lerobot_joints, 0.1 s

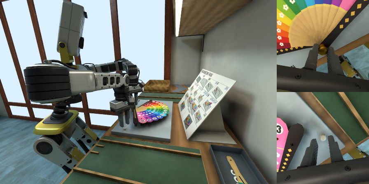R joints 110 61 -112 127 -85 80 -67, 349 -227 880, 1 0 -100, -76 -65 -1, 24. L joints 97 11 -94 94 97 -87 -163, 401 -22 898, 0 0 -100, -91 -42 0, 20. Torso joints 331. Base. Camera 389 -778 1186, 6 96 -27, 100 -7 -4
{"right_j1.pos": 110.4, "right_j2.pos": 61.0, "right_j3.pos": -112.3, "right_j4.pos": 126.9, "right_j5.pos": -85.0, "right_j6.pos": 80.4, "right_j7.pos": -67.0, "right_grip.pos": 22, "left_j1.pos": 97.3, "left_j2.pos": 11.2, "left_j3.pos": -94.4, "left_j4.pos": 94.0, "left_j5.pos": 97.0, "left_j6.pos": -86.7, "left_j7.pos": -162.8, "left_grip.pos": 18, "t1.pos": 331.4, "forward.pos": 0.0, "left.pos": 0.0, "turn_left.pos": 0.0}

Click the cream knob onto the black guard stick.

{"right_j1.pos": 110.4, "right_j2.pos": 61.0, "right_j3.pos": -112.3, "right_j4.pos": 126.9, "right_j5.pos": -84.9, "right_j6.pos": 80.5, "right_j7.pos": -67.0, "right_grip.pos": 22, "left_j1.pos": 97.8, "left_j2.pos": 11.2, "left_j3.pos": -94.9, "left_j4.pos": 94.0, "left_j5.pos": 97.5, "left_j6.pos": -86.2, "left_j7.pos": -145.7, "left_grip.pos": 32, "t1.pos": 331.1, "forward.pos": -0.1, "left.pos": 0.0, "turn_left.pos": 0.0}
